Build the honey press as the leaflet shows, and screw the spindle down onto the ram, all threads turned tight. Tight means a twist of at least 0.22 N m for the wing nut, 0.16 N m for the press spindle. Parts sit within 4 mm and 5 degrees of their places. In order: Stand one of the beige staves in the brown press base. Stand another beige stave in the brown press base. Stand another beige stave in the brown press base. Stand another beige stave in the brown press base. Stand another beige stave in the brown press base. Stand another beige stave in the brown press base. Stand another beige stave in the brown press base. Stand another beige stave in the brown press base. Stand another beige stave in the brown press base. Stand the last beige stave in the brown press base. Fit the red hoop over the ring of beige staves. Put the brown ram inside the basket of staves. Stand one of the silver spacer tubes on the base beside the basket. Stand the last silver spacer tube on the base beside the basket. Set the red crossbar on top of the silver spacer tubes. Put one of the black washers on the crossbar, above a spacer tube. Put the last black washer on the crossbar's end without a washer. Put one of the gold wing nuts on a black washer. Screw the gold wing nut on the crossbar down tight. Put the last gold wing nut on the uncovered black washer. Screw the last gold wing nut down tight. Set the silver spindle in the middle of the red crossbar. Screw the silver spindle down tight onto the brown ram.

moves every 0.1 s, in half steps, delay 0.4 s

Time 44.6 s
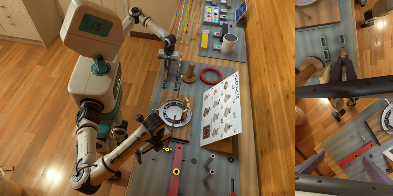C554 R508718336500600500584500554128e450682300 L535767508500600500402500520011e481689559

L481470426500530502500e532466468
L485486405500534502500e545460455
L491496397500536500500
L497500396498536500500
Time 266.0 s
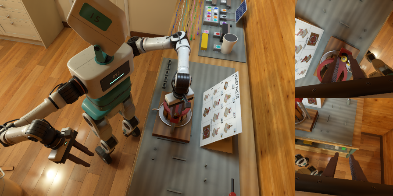C554 R439718326550586490480500402036e349704351 L538726393501600500408501460034e543669468

R465538408494532493500 L526488597
R465536408495532495500 L526490599e520502596
R465536408495532495500 L526492599e513506595
R464536406495532495500 L526494599e511514592
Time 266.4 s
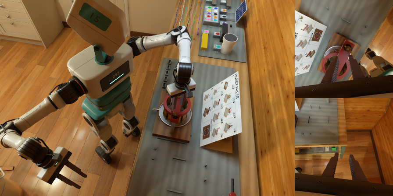C554 R432727305550584478459500409036e345708355 L541720403501600500408501461034e544666475

R465536408495530495500 L527496601e508520590
R469532417495524497500 L529496600e504524589
R471528429496518499500 L529498600e497528587
R480522449 L528500598
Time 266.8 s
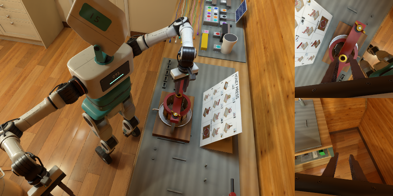C554 R424735284546581464438500422036e344711357 L547717425501600499408500461034e549667497

R489514472498502498500 L528500596
R497506488 L527502590
R499500496 L522504579
L517504556
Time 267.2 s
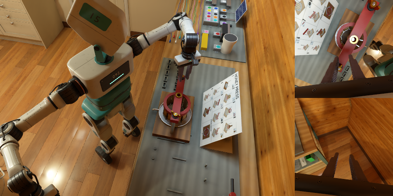C554 R417742267541579455426500432036e345710355 L553717448501600499408500461034e550672517

L509504533
L504504516
hold
hold
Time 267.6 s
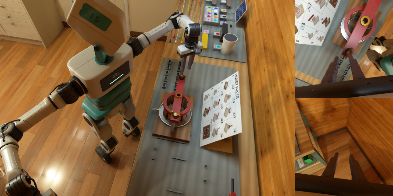C554 R417743265542578454426500432036e346709354 L558717466501600499408500461034e547681533

hold
hold
hold
L502500500
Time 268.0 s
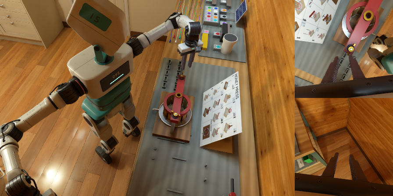C554 R417743265542578454426500432036e346709354 L559718470501600500408501461034e546684536

hold
L502500500
hold
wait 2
B500500505
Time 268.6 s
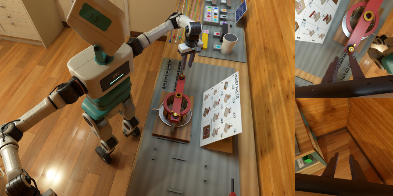C554 R417743265542578454426500432036e346709355 L559718469501600500408501461034e546684536

B500500515
B500500525
R502500502 L500500502 B500500535
R502500500 B500500544
R502500500 B500500552
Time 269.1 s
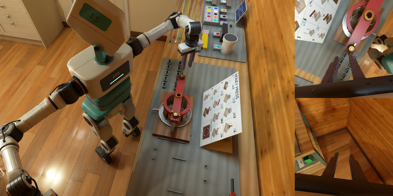C554 R419743264542578455427500432036e346709354 L559718471501600500408501460034e546684537

R502500502 L500500502 B500500559
R502500502 B500500565
B500500571
B500500575
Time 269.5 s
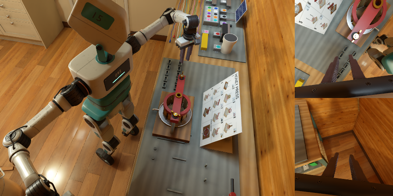C554 R438743264546578459434500425036e358709346 L557718483501600500413501451034e537684548

B500500577
B500500577
L498500500 B500500577
B500500576
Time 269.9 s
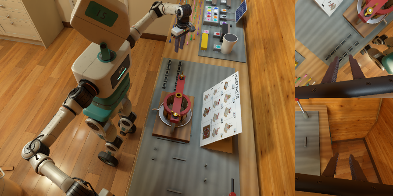C554 R484744271555579471453500412036e383709333 L549718512501600500426501433034e518684568

B500500573
B500500568
B500500562
B500500556
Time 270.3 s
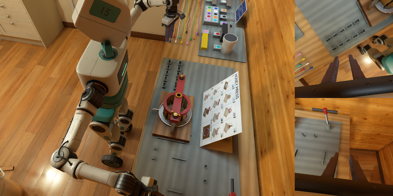C554 R528744289560579484475500403036e415709326 L534718538501600500444501417034e490684585

L502500500 B500500548
B500500540
R500500498 B500500530
B500500520
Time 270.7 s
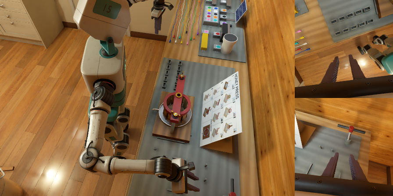C554 R562744313562579497496500400036e445709325 L516718558501600500463501407034e463684595

R498500498 B500500510
R497500497 L502500498
hold
hold
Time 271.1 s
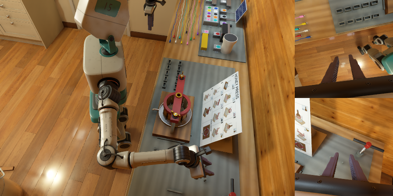C554 R577743327562579503506499400036e462709328 L506718566501600500473501404034e446684598

hold
R500498500
R503490495500502500500
R509484484500506498500
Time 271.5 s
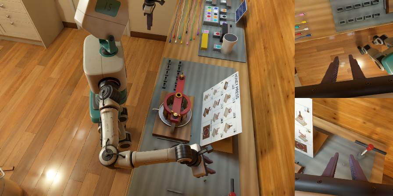C554 R579744329562579505508500400036e464709329 L504718567500600501474501403034e444684598

R525490455499516496500
R539504430501524496500
R546524416501530494500
R546544414498532492500
R537562428497524495500
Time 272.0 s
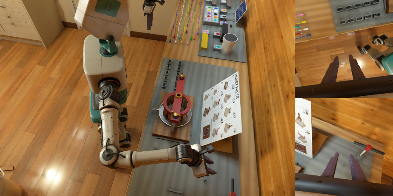C554 R580742327562578503506500400036e465709329 L504718567500600501474501403034e444684598

R527572447497512497500
R520562469
R513544485
R513530495
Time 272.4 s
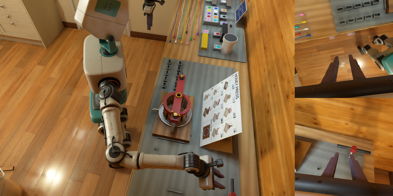C554 R589746310565576490485500401036e472705330 L504718567500600501474501403034e444684598

R514520497
R508510498
hold
hold
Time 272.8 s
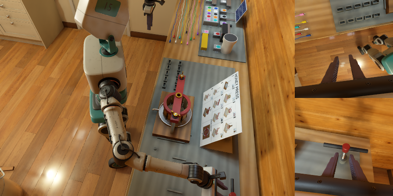C554 R594759303565574486480499402036e477704331 L504718567500600501474501403034e444684598

hold
R508510498
R516520496500502500500
R521528495
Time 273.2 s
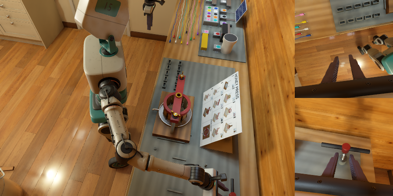C554 R596762302565574486480499402036e480703332 L504718567500600501474501403034e444684598

R523530495
R521524495
R516518496e525498513
R510510498e516496509
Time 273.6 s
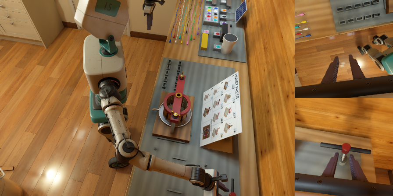C554 R597764302565574486479499402036e482703333 L504718567500600501474501403034e444684598

hold
hold
R498500498500500500464
hold
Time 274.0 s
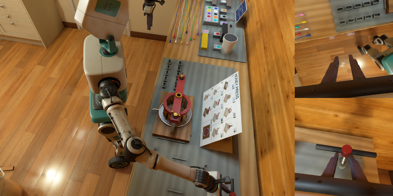C554 R602770301565575485479499402036e489703336 L504718567500600501474501403034e444683598

R500500500
hold
hold
hold
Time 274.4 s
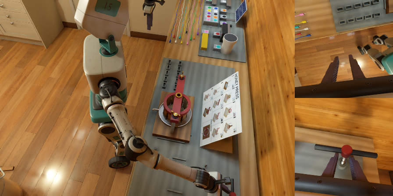C554 R602770301565574485479499402036e490703336 L504718567500600501474501403034e444683598

R500498500
R500488500
R500470500
R500442500
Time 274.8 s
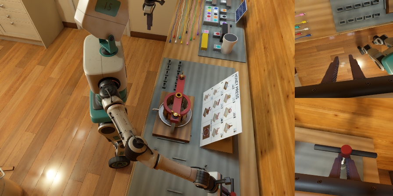C554 R602770301565574485479499402015e490703336 L504718567500600501474501403034e444683598

R498424502
R496426509500498500500
R492438520500494500500
R484450547502484498500
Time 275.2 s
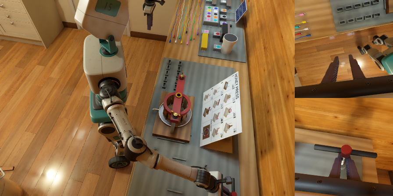C554 R602766300565575485479499402015e489702336 L504718567500600501474501403034e444683598

R474456574502476500500
R467456590500474500500
R464456596500472500500
R462458597500470500500
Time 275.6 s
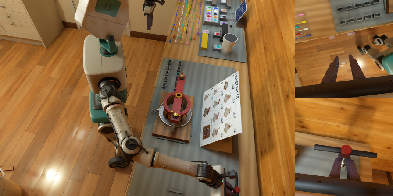C554 R601753303565575487481499402015e486700334 L504718567500600501474501403034e444683598

R463460599502468500500
R463462599502470500500
R461462599500470500500
R461460601500468502500
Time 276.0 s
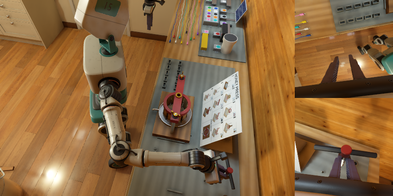C554 R593742323567574501503499400015e475703331 L504718567500600501474501403034e444683598

R461462601502468502500e496506499
R461462599502470500500e498506500
R459462600502470500500e500500500
R459462600500470502500e507494503
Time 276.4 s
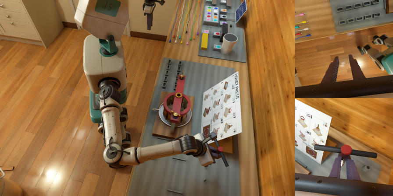C554 R586735342566574514522499402015e469705329 L504718567500600501474501403034e444683598

R459462600500470500500
R459464601502470500500
R459464600502470502500
R457466598500470502500
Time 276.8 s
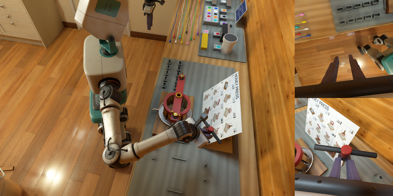C554 R576725366560574530546499411015e469706329 L504718567500600501474501403034e444684598

R457464598500470500500
R459464598502470500500e523470509
R458466596502470500500e525466511
R458466594502470500500e527464512
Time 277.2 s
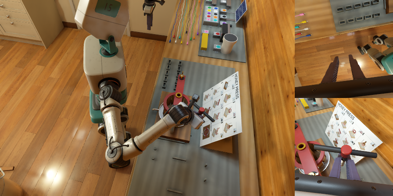C554 R567718385552575541562499422015e472703330 L504718567500600501474501403034e444684598

R458468594500472500500e530460516
R459468589500474500500
R462474578502476500500
R474488555502482500500
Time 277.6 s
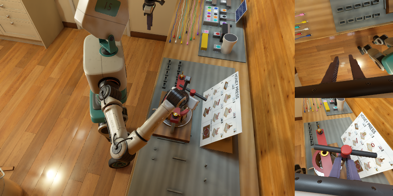C554 R557710409540575553580499441015e478697332 L504718567500600501474501403034e444683598

R486502530502490500500
R495512513
R498516502
R500510498500500500500
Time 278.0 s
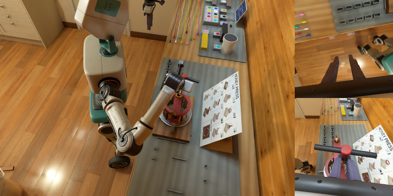C554 R549705426530575559590499455015e485689336 L504718567500600501474501403034e444684598

hold
hold
hold
R500500500
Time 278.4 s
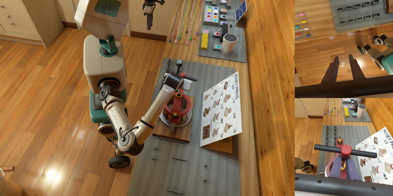C554 R547707430528574561591499460015e486689336 L504718567500600501474501403034e444684598

hold
R500500500
R500500500500500502500
hold
R500502498
